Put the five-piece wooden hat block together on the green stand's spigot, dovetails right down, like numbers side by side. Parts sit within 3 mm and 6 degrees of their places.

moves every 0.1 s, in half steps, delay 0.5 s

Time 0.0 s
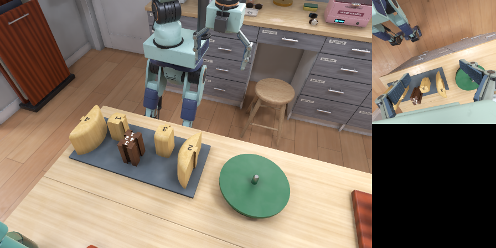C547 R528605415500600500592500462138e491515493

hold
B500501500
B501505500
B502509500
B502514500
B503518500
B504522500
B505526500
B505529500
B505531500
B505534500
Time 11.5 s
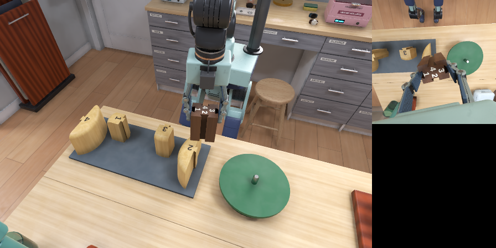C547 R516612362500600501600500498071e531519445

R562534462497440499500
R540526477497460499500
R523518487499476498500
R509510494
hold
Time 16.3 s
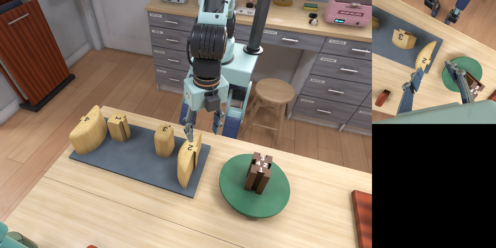C547 R510629364501600500596499529070e528521441

R456524524501526502500
R476516514500516500500
R490508506
hold
hold
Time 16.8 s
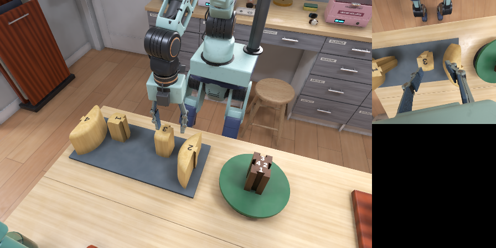C547 R486638378501600500597499477070e523520443

hold
R500508496
R502518495
R502534495
R501544497e500514472
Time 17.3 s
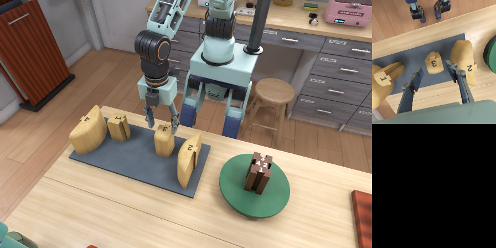C547 R481641381501600500594499467070e520521442

R500538500e499512477
R500524500
R501514502
R500508500
hold
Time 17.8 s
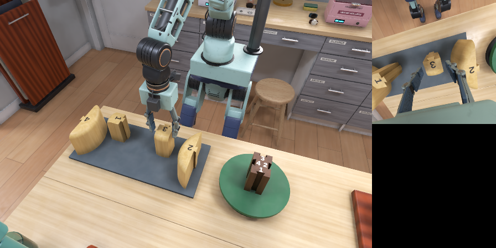C547 R481646380500600500594499467070e520523440

hold
R500500500501500502460
R500500500501500502460
R500500500500500500460
R500500500500500500460
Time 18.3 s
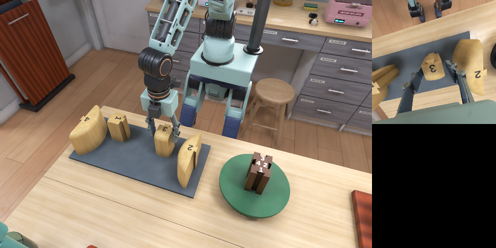C547 R481652380500600500594499467070e519525436

R500500500500500500490
R500500500500500500490
R500500500500500500490
hold
hold
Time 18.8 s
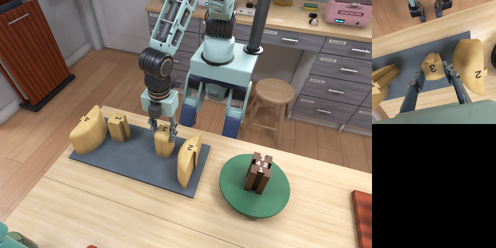C547 R481652380500600500594500467051e520525436

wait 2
R500486500
R500470500
R502440499500498500500
R506414500500494500500
R516394496500480500500
R529386491500464500500
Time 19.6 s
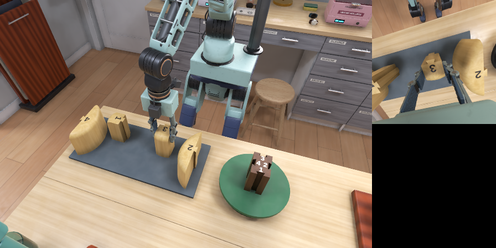C547 R481652380500600500594500467050e520525436

R550392484502444499500
R567402479502426499500
R578424475500412500500
R583440471500404500500
R583458471502402499500
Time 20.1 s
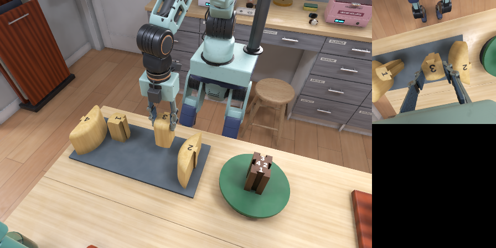C547 R483634379500600500597500474050e523519445

R585468470502400499500
R588478471499400498500
R588486471499400498500
R584494473500402500500
R585500470500400500500
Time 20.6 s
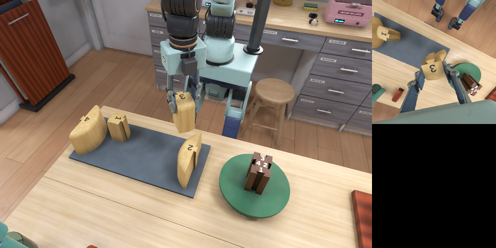C547 R501609373500600500590501544050e528515454

R587504469499400498500
R584508473500402500500
R584512473500402500500
R586516472499402498500
R576520474499412498500
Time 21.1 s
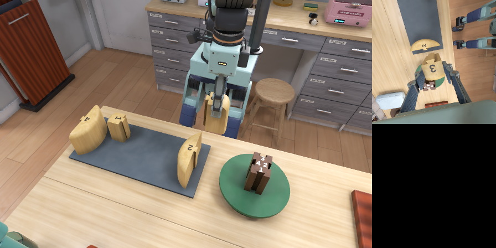C547 R524604365500600500516500599050e531516452

R562522477499426498500
R543520485499448498500
R525516492500470500500
R510508498500488500500
hold
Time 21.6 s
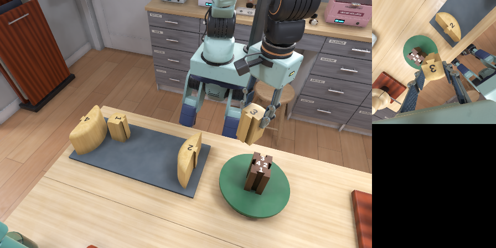C547 R548607357500600501429499571050e533520443

R500498500499500498500
hold
hold
R499506503
R497512503501498502500
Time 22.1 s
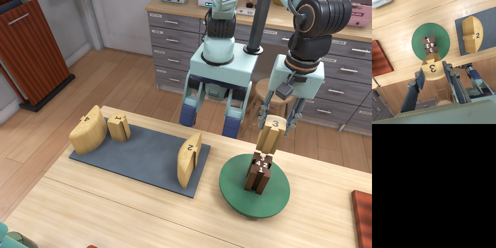C547 R559612354500600501406500534050e534523436

R499514503
R500512500
R499514498
R499514498
R500510500
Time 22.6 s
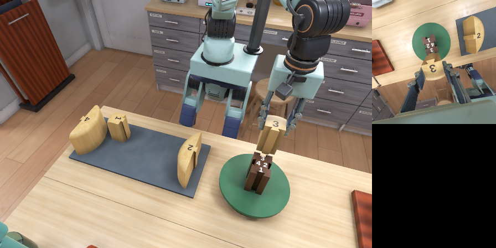C547 R559612354501600500406500534050e534523437

hold
hold
R500498500
R500500500
R500514500
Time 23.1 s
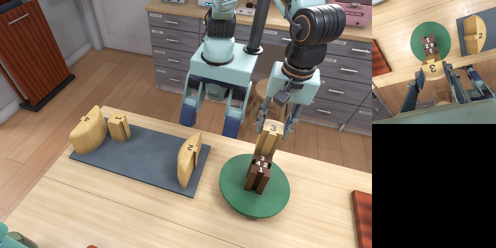C547 R559617354500600501406500533050e534523435

R500532500
R499552498
R499562498
R499566498e506512483
R500564500
R499554498
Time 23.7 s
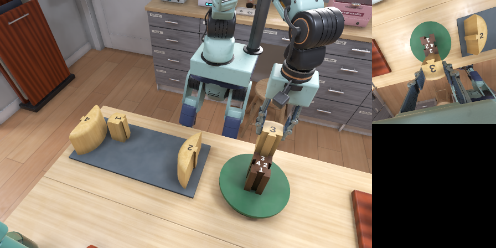C547 R559618354500600501406500533050e534524435

R497538499
R497522499
R499510498
hold
hold
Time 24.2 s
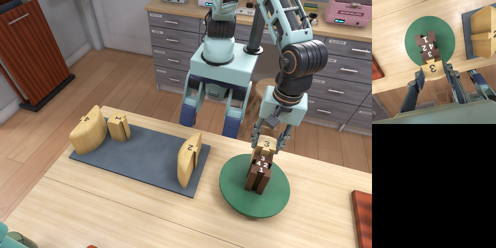C547 R559635354500600501406500533050e535527430

R500504500498500501519
hold
hold
hold
hold
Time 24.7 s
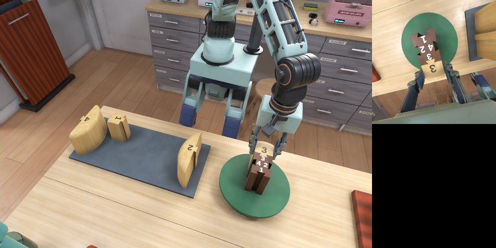C547 R559640354500600501406500533050e535529428

hold
hold
hold
R500486500
R500470500
R498450501500502500500
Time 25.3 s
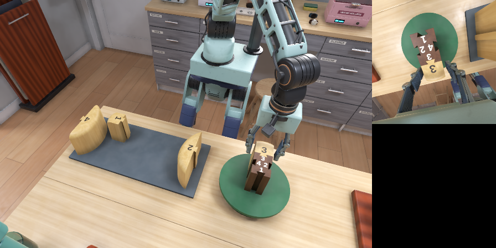C547 R559641354500600500406500533069e535528428

R493436503500508500500
R474436510500530500500
R451444518502556499500
R428458525502578499500
R417472529500592500500
R414482533500596500500
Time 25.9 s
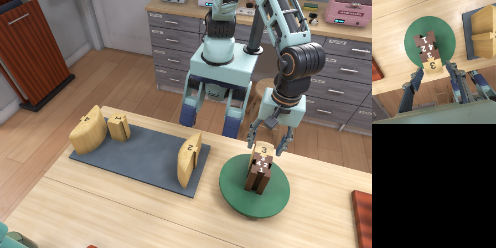C547 R558633354500600500406500535069e535527431

R411486531500600500500
R411492530500598500500
R413498531500598500500
R411500531500598500500
R412500529502598499500
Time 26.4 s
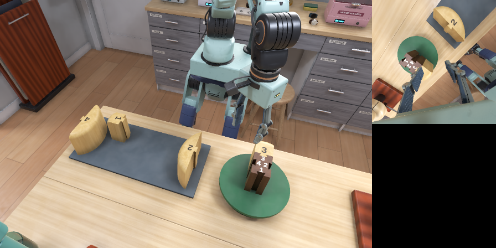C547 R541621360500600500447500585069e533520441

R412504529502598499500
R411506531501600502500
R413506531501598502500
R411508531500598500500
R412512529500596500500
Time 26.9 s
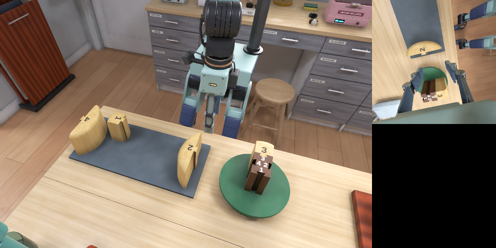C547 R517619368500600499537501593069e530517450

R411512531500598500500
R412514529500598500500e488508481
R412516529501598502500
R414518528501598502500
R413518531500598500500
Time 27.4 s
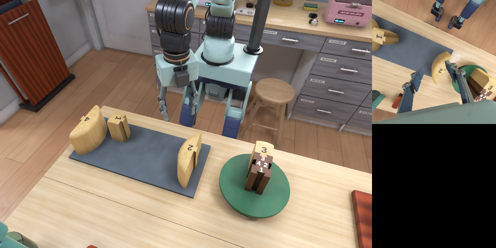C547 R492621377500600500597500524069e527517452

R411522531500598500500
R412526529500596500500
R412530529500598500500
R414534528501594502500
R424538526501584502500
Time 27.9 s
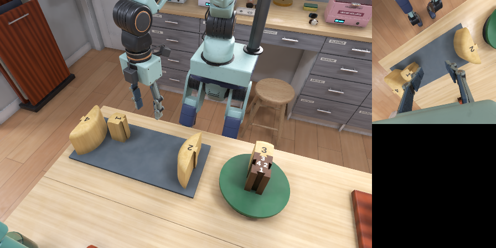C547 R468625385500600500576500435069e522519447

R441540519499568503500
R462536513499542503500
R483528505500520500500
R494514502
hold
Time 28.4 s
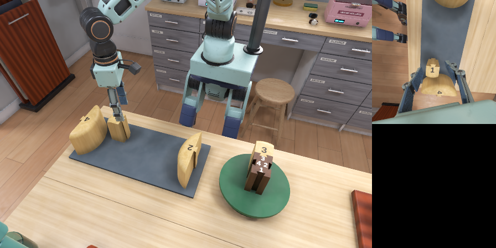C547 R442635394501600500488501401069e511528435

hold
R500500500
R500502500
R501510502
R501520502
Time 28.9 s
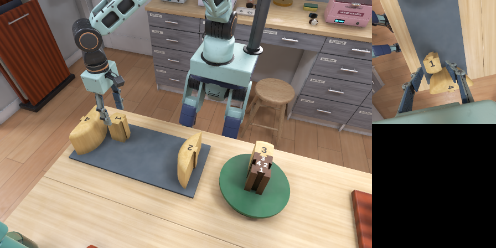C547 R437641396501600500467500406069e507532431

R499534503
R499544503
R500540500
R500528500499500503500
R500514500
R500506500
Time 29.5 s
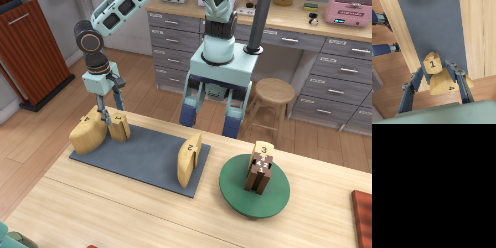C547 R437643396500600500467500405069e507532431

hold
hold
R500500500500500500460
R500500500500500500460
R500500500500500500460
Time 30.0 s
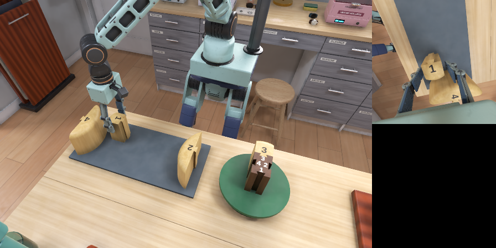C547 R437652397499600500467500405069e505535429

R500500500500500500460
R500500500500500500490
R500500500500500500490
R500500500500500500490
hold
